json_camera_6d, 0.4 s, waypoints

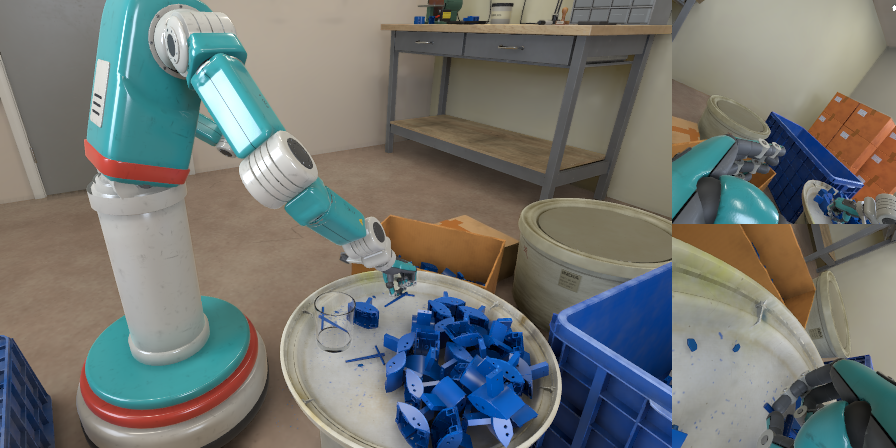R 122 134 786, 18 95 26, 72 -30 63, 0, tips 11 25 72, 12 34 73, 4 29 46, -6 26 41, -14 26 37. L -156 -184 1012, 37 39 -85, -93 18 -32, 63, tips 10 8 81, 14 -69 82, 3 -70 83, -8 -70 80, -19 -69 68. Camera 794, 0 -90 -44
{"right": {"position": [0.122, 0.134, 0.786], "rotation": [-0.672, -0.071, 0.737, 0.718, -0.304, 0.626], "gripper": 0.000, "thumb": [0.011, 0.025, 0.072], "index": [0.012, 0.034, 0.073], "middle": [0.004, 0.029, 0.046], "ring": [-0.006, 0.026, 0.041], "little": [-0.014, 0.026, 0.037]}, "left": {"position": [-0.156, -0.184, 1.012], "rotation": [-0.029, -0.904, -0.426, -0.929, 0.181, -0.322], "gripper": 0.063, "thumb": [0.010, 0.008, 0.081], "index": [0.014, -0.069, 0.082], "middle": [0.003, -0.070, 0.083], "ring": [-0.008, -0.070, 0.080], "little": [-0.019, -0.069, 0.068]}}

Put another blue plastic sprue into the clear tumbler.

{"right": {"position": [0.096, 0.077, 0.741], "rotation": [-0.553, -0.226, 0.802, 0.721, -0.612, 0.325], "gripper": 0.000, "thumb": [0.012, 0.028, 0.070], "index": [0.013, 0.032, 0.071], "middle": [0.004, 0.029, 0.045], "ring": [-0.006, 0.026, 0.041], "little": [-0.014, 0.026, 0.037]}, "left": {"position": [-0.156, -0.184, 1.012], "rotation": [-0.029, -0.904, -0.426, -0.929, 0.181, -0.322], "gripper": 0.063, "thumb": [0.010, 0.008, 0.081], "index": [0.014, -0.069, 0.082], "middle": [0.003, -0.070, 0.083], "ring": [-0.008, -0.070, 0.080], "little": [-0.019, -0.069, 0.068]}}
